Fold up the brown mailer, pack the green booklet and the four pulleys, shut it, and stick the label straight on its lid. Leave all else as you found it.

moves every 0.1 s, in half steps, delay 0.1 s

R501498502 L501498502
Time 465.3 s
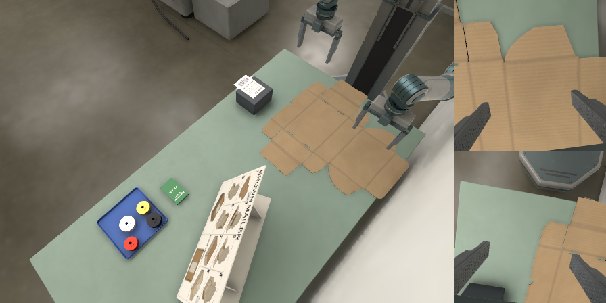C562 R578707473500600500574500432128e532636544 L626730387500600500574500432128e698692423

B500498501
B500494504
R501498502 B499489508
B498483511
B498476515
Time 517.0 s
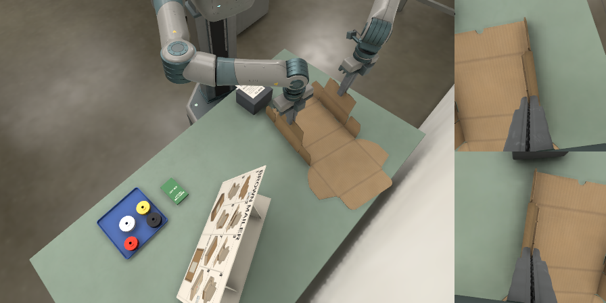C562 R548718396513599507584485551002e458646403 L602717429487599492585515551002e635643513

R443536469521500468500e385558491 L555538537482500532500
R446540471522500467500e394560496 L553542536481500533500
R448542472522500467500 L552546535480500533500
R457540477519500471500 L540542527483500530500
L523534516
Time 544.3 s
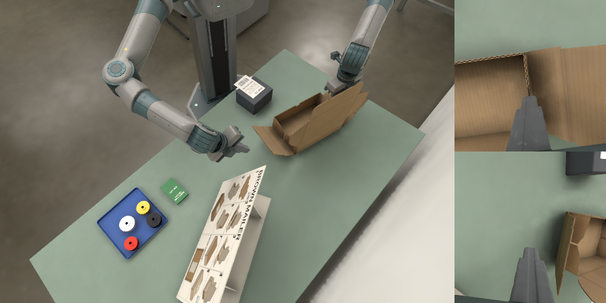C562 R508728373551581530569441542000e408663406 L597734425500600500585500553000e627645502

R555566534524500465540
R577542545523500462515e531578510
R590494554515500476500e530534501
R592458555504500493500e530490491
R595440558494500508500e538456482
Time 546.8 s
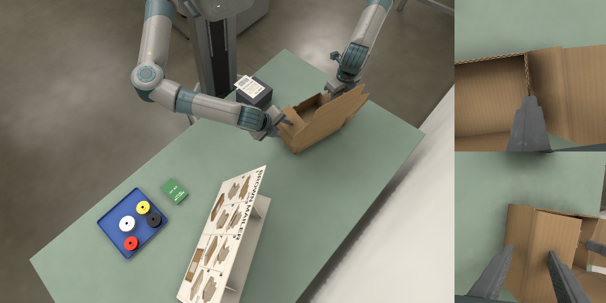C562 R546730396555577533565436541056e430666402 L596734425500600500585500553000e627645502

hold
hold
R505512504492500516473
R506516505483500530500
R506520505473500542500
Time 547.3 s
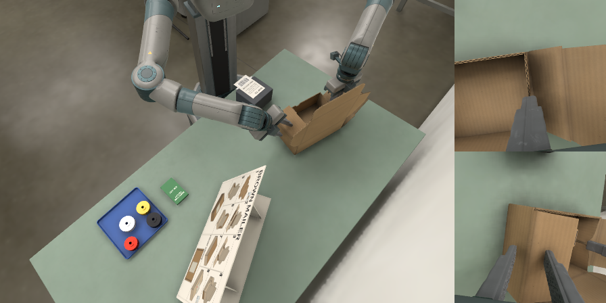C562 R547730397552579532567438542031e431666402 L596734425500600500585500553000e627645502

R505524504472500547500e588428494
R503526503471500548500
R502524501471500548500
R502526501471500548500
R498526499469500547500
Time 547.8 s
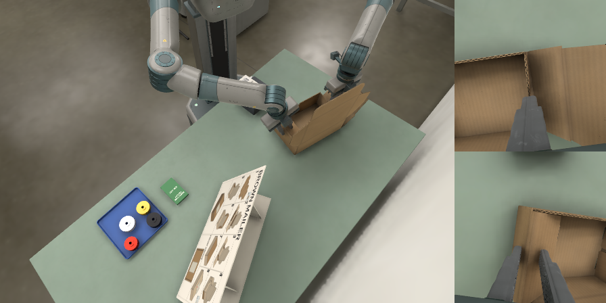C562 R548733398523596514582473551029e451651402 L597734425500600500585500553000e627646502

R497528497470502540497
R497528497466502529496
R498532496461502512500
R498536496458502494503
R497536497456500482500
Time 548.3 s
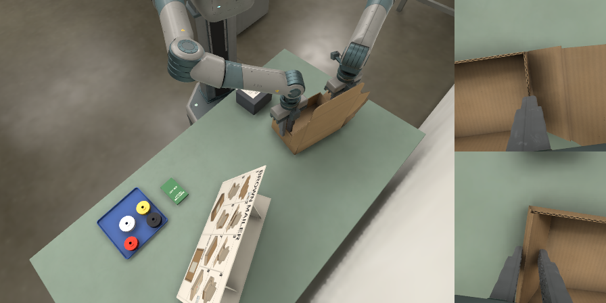C562 R547738397506600493585499552026e463646404 L597734425500600500585500553000e627646502

R497534497456500474500
R497530500456500472500e477512494
R499526502458500473500e481522495
R499522502470500480500e490522497
Re496516499
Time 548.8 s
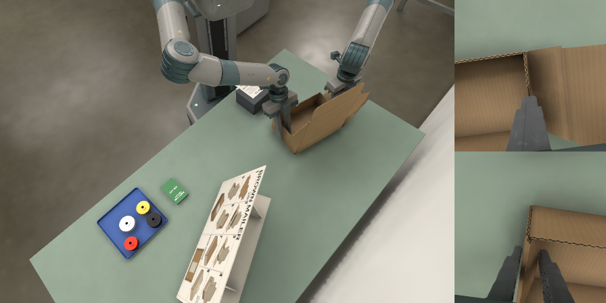C562 R547744397524590462585500552029e458647403 L597734425500600499585500553000e627645502

hold
R497504497
hold
hold
R492502494500500503472
R486502491 L503516503
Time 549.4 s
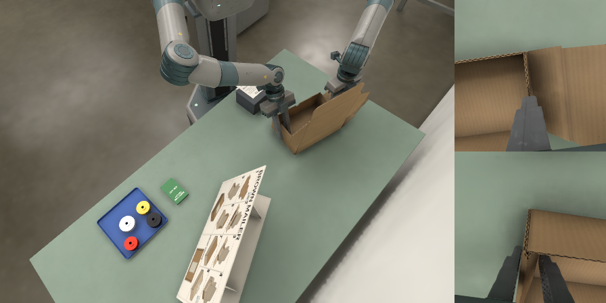C562 R548745398526588460585499552027e457648403 L597734425500600500585500553000e627645502

R489498494 L503488503
L499458502
L481436485496500505500
L455424463488500511500
R496496502 L427440440482500516500
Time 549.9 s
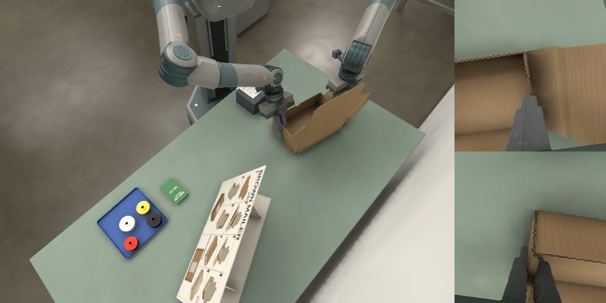C562 R546745396525588460585500552008e456647403 L597730424500600500585500553000e628643502

L410458424476498519500
L401474413474498522500e472518464
R500498500 L396482412474498522500e469524462
L395488414479500516500e455522448
L394496418487500510500e438516434
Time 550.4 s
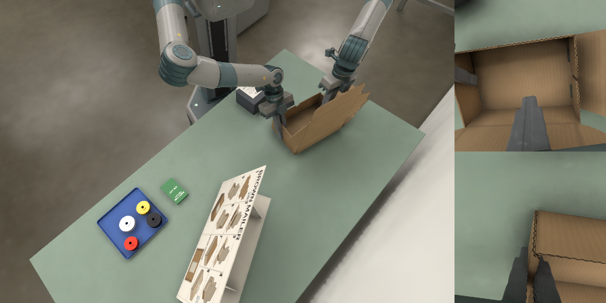C562 R546745396524588460585500552008e456647403 L579722408486598484583521552000e622644495

L393502420493500505500
L394512424
L398526429
L407538439
L435534459
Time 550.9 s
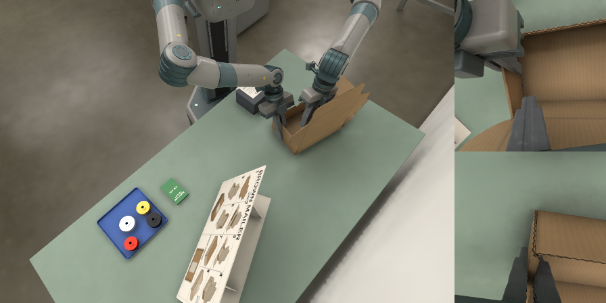C562 R546745396524588460585500552008e456647403 L560723394483597480582525551000e609646483

L464520478
hold
hold
L500500503
hold
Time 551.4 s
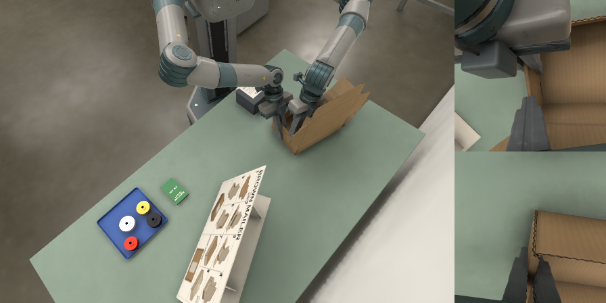C562 R546744396524588460585500552008e456647403 L552727388483596480582525551000e602650477

hold
hold
L501498506
hold
L501498506
hold
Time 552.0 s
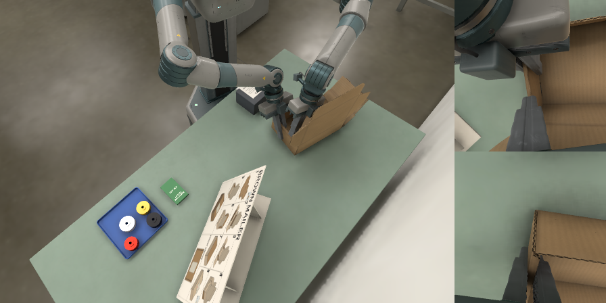C562 R546745396524588460585500552008e456647403 L552727388483596480582525551000e602650477

hold
R499500502 L499508502
R497502500 L497516503e494508498
L497526503
L500530503
L502536504
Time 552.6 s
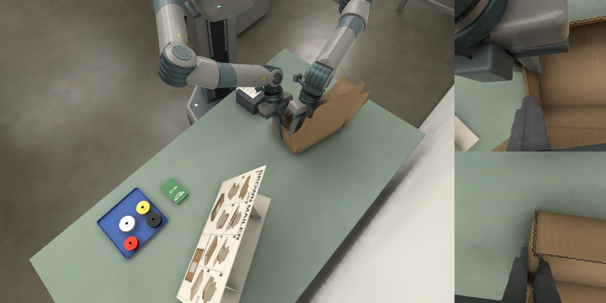C562 R546745396525588460585500553008e456647403 L551729388483596479582526551000e602650477

L503546505
L503548505
hold
hold
hold
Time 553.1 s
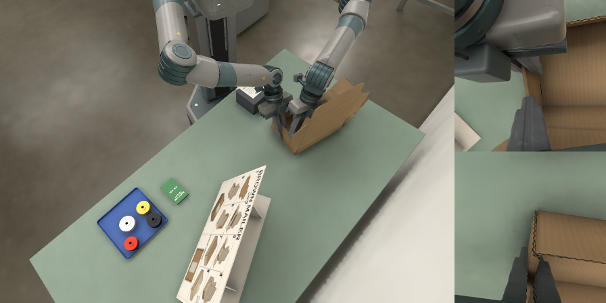C562 R546745396525588460585500552008e456647403 L551729388481596478582528550000e602651478

L503552505
L503556505
hold
hold
hold
L503542505
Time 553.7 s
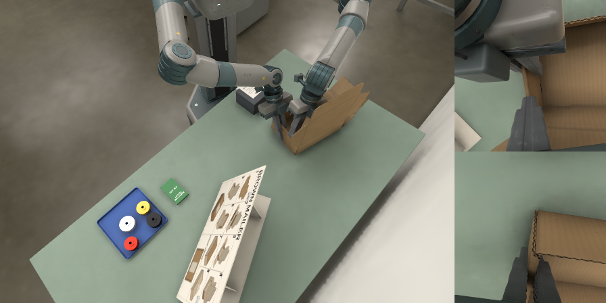C562 R546745396525588460585500552008e456648403 L551729388480596478582528550000e602652478

L502528504
L500512503
L499500502
L499498502
hold
